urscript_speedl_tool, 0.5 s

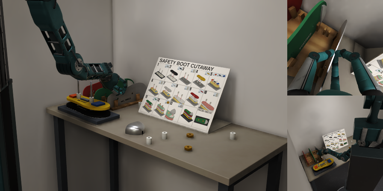R -107 513 1929, 55 61 57, 72 0 -70, 0, tips 0 -10 152, 6 3 149, -5 3 150. Base. Camera 662, 0 27 96, 100 0 0

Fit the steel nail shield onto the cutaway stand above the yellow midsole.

speedl(in_tool([0.085, 0.001, -0.066, -0.02, 0.01, -0.02]), a=5)
rq_move(194)
set_thumb([0.000, -0.002, 0.002])
set_index([-0.004, -0.002, -0.004])
set_middle([0.004, 0.000, -0.003])
set_base([0.000, 0.000, 0.000])
